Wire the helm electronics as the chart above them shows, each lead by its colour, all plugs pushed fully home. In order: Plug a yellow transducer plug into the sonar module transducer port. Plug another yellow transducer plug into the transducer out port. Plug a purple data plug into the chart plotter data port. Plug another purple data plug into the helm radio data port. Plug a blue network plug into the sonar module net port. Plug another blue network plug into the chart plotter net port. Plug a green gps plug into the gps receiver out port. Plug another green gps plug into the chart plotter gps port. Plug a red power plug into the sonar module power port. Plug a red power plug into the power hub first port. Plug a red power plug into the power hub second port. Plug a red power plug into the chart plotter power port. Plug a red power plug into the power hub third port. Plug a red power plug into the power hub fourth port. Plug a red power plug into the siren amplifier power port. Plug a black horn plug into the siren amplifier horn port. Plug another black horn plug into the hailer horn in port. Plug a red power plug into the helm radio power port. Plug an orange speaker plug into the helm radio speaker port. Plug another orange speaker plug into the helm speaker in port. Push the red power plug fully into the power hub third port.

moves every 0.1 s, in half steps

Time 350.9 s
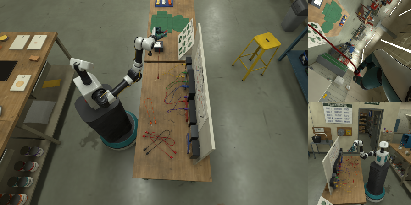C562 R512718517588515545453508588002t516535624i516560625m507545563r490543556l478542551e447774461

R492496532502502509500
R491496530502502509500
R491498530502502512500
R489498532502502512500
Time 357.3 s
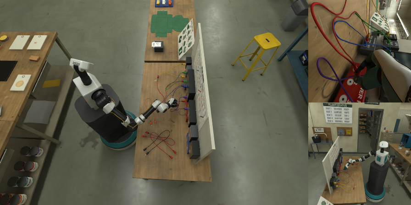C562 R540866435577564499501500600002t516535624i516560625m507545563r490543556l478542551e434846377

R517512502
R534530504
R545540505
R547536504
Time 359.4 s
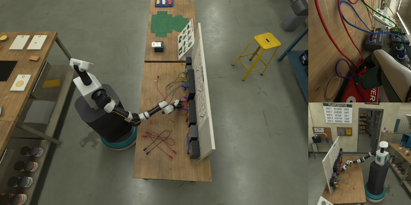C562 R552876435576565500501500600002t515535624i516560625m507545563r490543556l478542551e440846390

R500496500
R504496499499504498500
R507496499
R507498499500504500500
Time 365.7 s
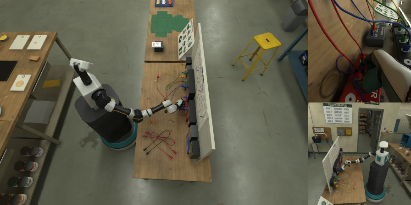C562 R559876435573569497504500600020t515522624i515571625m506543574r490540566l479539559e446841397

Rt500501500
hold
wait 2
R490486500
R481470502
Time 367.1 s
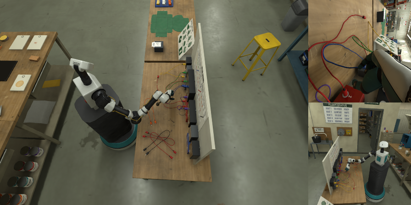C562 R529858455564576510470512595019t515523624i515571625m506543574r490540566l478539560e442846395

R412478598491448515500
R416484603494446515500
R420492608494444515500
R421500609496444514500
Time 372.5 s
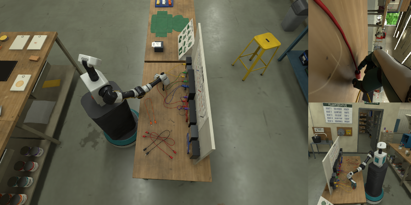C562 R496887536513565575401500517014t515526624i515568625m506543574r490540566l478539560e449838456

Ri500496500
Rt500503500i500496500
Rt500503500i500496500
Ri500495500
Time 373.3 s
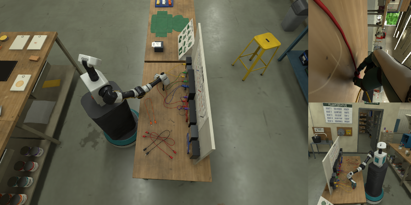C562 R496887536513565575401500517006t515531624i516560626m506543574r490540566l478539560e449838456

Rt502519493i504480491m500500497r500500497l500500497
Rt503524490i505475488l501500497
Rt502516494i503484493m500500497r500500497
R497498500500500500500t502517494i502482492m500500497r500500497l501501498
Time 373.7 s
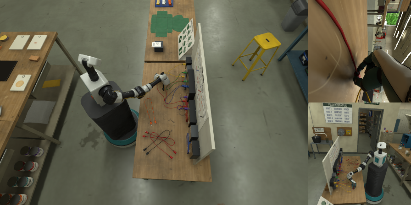C562 R496887536513565575401500517003t515532623i517558625m506543572r490540564l479539557e449838456

Rt502514496i502486495m500500497r500500497l501500498
R497490500t502520493i502481492m500500497r500500497l500500498
R497474500t502514496i501486495m500500497r500500497l500500498
R502456493500504500500m500500497l500500498
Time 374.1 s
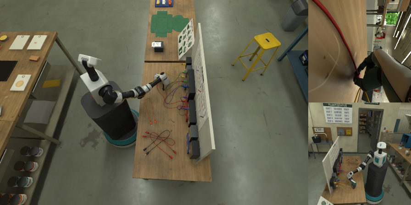C562 R496886536513565575401500517003t515532623i516558625m506544568r490540560l479540555e449838456

R507442479500510500500m500500497r500501497l500501498
R515434458499520498500m500500497l500501498
R523428436499530498500t502518494i503483493l500501498
R529426421499540498500t503524491i504478490m500501498r499501499
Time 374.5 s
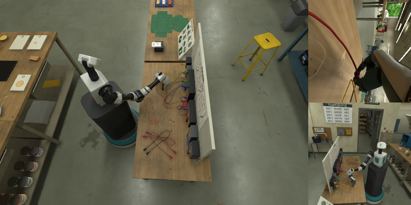C562 R499873528522565573404501529004t515532624i516558625m506544564r490541557l479541552e445846449

R534422408497546497500t504527489i505474487l500501499
R536422407497550497500t504530487i505471485r499501499
R539424405499552496500t504532485i505468482r500501499
R543428404501554494500t505532485
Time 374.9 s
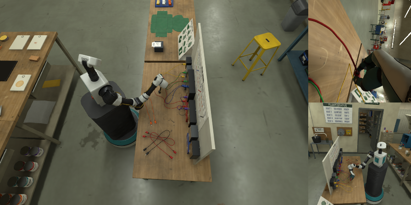C562 R507860512543566562417503555003t515533623i517558625m506545563r490542556l478542551e444854432

R548434403501556494500
R555440402501556494500r500501500
R560448406502556493500
R565452405504556492500
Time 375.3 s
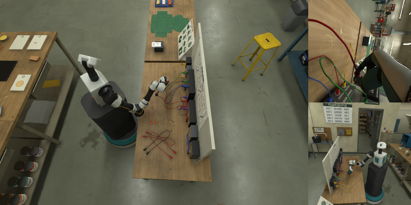C562 R520847488568563538447505585003t515533623i516558625m506545563r490543556l478542551e446854415

R567460405505556493500
R572462404505556493500
R576468406507554492500
R575474414507548492500
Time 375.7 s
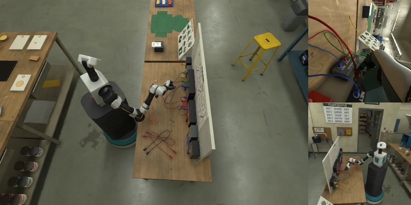C562 R535839468580559512483503598003t515533623i516558625m506545563r490543556l478542551e448851402

R570484431505538493500
R561492451503526495500
R551502474502514496500
R539508492
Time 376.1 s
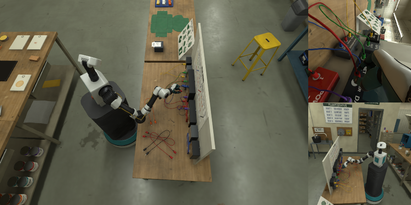C562 R547838457582556498502500600003t515533623i516558625m506545563r490543556l478542551e451848398

R528508500t505527489i505473487m500501499r500500499
R517504502t504519493i503481492r500501499l500500499
R506500501t503513496i502486495
hold
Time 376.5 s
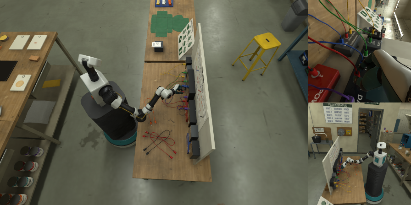C562 R553840457583556498503500600004t517532624i516558625m506546562r490544555l478542550e452847400

hold
hold
hold
hold
R497496503
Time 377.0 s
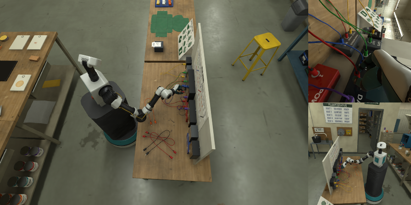C562 R553840457583556498503500600005t517532624i516558625m506546562r490544555l478542550e452847400

hold
hold
Rt500515495r500499500l500500501
hold
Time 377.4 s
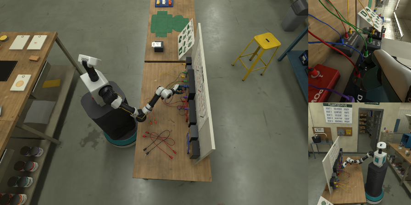C562 R553840457583556498503500600005t517532624i516558625m506546562r490543555l478542550e452847400

R500496500500502503500
R504496499499500506500
R508494501500500510500
R510494500500500510500
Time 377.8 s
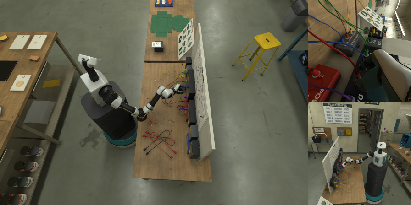C562 R554840457580560497503500600005t516532624i516558625m506546562r490543555l478542551e454846401

R508494501501500507500
R504496499
R504494499
R504496499
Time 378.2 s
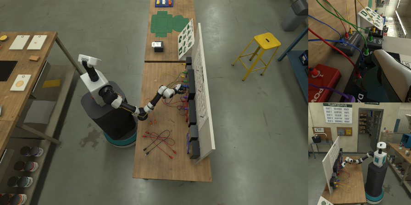C562 R556840456579562498503500600005t516532624i516558625m506546562r490543555l478542551e456844403

R506496501
R506496501t501516495i503484494l501500500
R507496499t501520493i504480492
R509496498t501523491i504477489
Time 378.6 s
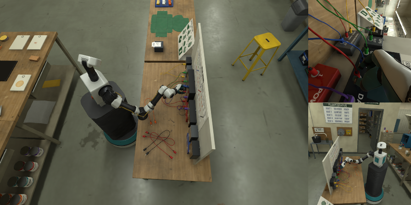C562 R557840457579562498503500600004t517532624i518558625m506546562r490543555l478542551e457844404

R509496498t501526489i503474487
R510496500t502529487i502471484
R498498501t503532485i504468482
hold
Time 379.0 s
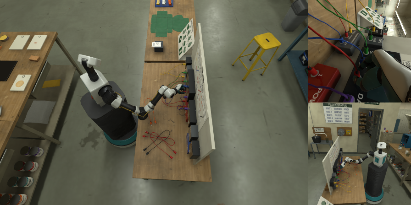C562 R557840457579562498503500600004t517533623i517558625m506546562r490543555l478542551e457844404

Rt502532485
hold
hold
hold
R500494500500500500500
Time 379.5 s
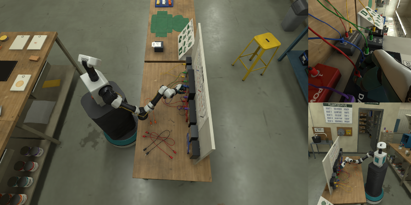C562 R557840457579562498503500600003t517533623i516558625m506546562r490543555l478542551e457844404

R503492497498498504500
R507490497499496508500
R510490497
R512494496
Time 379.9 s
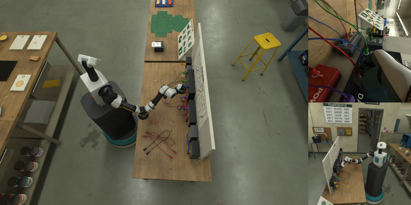C562 R557839457576565499501500600003t517533623i516558625m506546562r490543555l478542551e459842404

R513496494
R516496495
R516496495
R519498495
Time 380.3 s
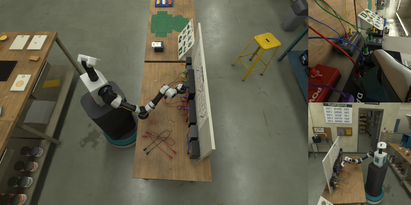C562 R558839456576566500500500600003t519533623i516558625m506546562r490543555l478542551e459841404

R521498494
R521498494
R519494492
R522494492
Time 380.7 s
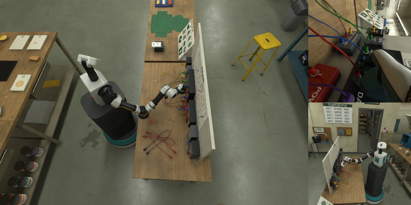C562 R559839456575566500500500600003t519533623i516558625m506546562r490543555l478542551e460840405

R525496493
R525496493
R527496492
R500500500499502498500
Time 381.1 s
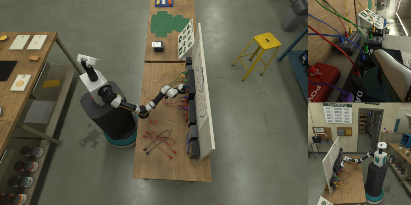C562 R560839456575566500500500600002t522535623i516559625m506546562r490543555l478542551e461840405

hold
hold
hold
Rt499530486
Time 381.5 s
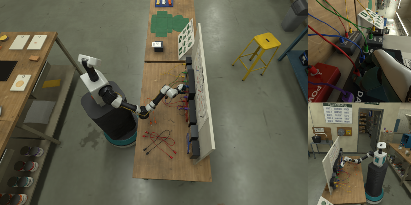C562 R559839456575566499501500600002t521535623i516559625m506546562r490543555l478542551e460841405

R504498499
R498496501500500500500
hold
hold
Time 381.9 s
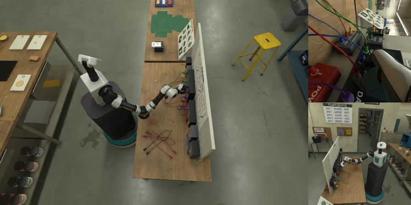C562 R559839456575566500500500600003t521534623i516559625m506546562r490543555l478542551e460840405

hold
R496496501
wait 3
R498496501t500522491i505476489
R500496500t500507498i501493498
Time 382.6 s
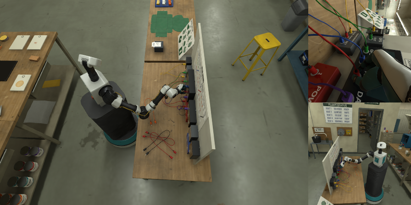C562 R559839456575566499500500600003t521534623i516559625m506546562r490543555l478542551e460841405

R502498499500502497500t500499500i500501500
R503498497t500497500i500503500
R502498499t499495500i500505500m500500501r500500501
Rt496490501i499510500m500500502r500499502l500499501
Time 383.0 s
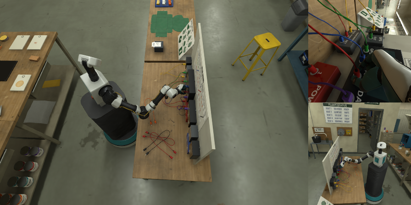C562 R560839456576565499501500600008t521531623i516563625m506546562r490543556l478542551e460841405

Rt495492501i499510500m500499504r500498506l501498505
Ri500505500m500499506r500499504l500498504
Rt497499501m500498508r500499506l501499506
Rt498500500i500499500m500499508r500499505l500499504
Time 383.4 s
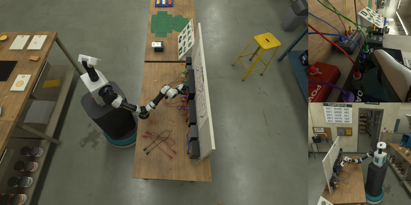C562 R560839456576565499501500600019t516523624i515571625m506544570r490541562l479539557e460841405

Rm500500502r500499505l501499504
Rm500500502r500500502l500500502
Rm500500502r500500501
Rm500500502
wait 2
R496492501
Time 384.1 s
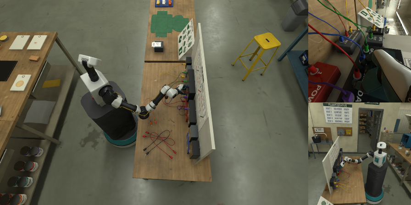C562 R560839456576565499501500600018t515524624i515571625m506544574r490540566l478539560e460841405

R486478501
R474464500
R458458495499498506500
R443464487500496516500
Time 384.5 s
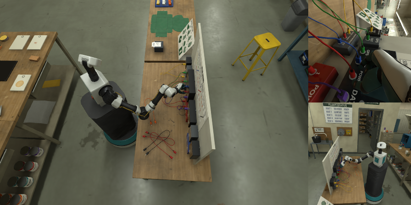C562 R557835456576565499501500600018t515524624i515571625m507544574r490540566l478539560e460840402

R422480470501494530500
R405502458501492543500
R396528450500492551500
R397548449498494555500
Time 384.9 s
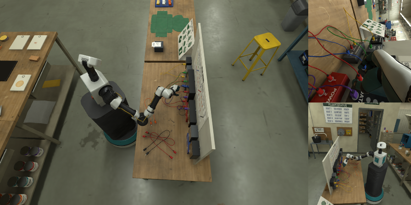C562 R538835448557582502496500600018t515524624i515571625m507544574r490540566l478539560e458833383

R402564451497496557500
R408570453497498557500
R411576453497500557500
R420572454497502551500
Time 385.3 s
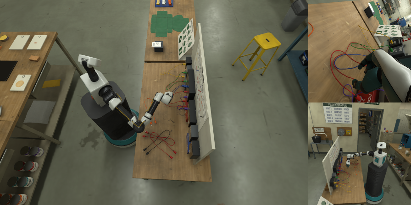C562 R519850439523597501495500600018t515524624i515571625m507544574r490540566l478539560e453818363

R436558462500502541500
R457538473500502528500
R477518488500502516500
hold
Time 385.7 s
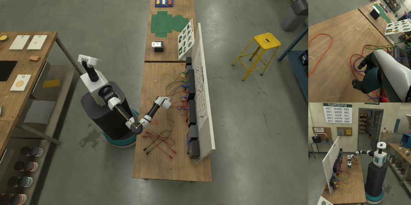C562 R509859433503600500496500600018t515524624i515571625m507544574r490540566l478539560e451809356

hold
hold
hold
R498498501
R500500500
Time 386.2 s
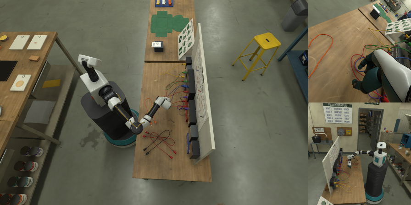C562 R508859433501600500496500600018t515524624i515571625m507544574r490540566l478539560e451809356

hold
hold
hold
B500499499
B497495495
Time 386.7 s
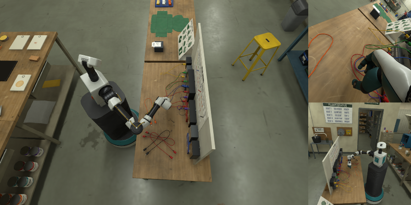C562 R508859432501600500496500600018t515524624i515571625m507544574r490540566l478539560e451810356

B492489489
B486481481
B481475475
B477471470
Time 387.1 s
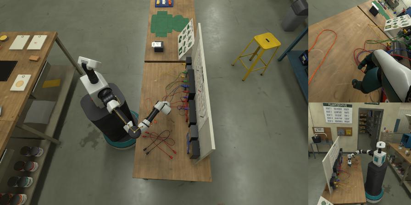C562 R508860418501600500501500600018t515524624i515571625m507544574r490540566l478539560e447809344

B476469468
B476469468
B478471471
B482476476
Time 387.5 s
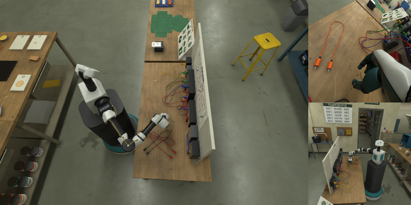C562 R504860389501600500510500600018t515524624i515571625m507544574r490540566l478539560e436810322

B487482482
B493490490
hold
hold
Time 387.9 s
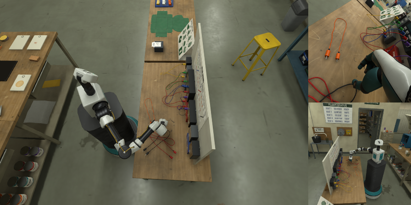C562 R501859378501600500513500599018t515524624i515571625m507544574r490540566l478539560e432810313

R502498506
hold
hold
hold
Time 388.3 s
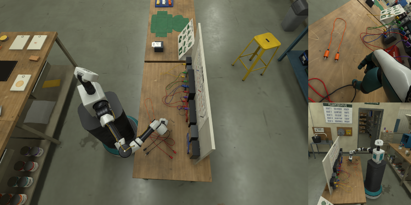C562 R502859379501600500513500599018t515524624i515571625m507544574r490540566l478539560e432810314

hold
hold
R476504486502502522500
R454512468504502543500
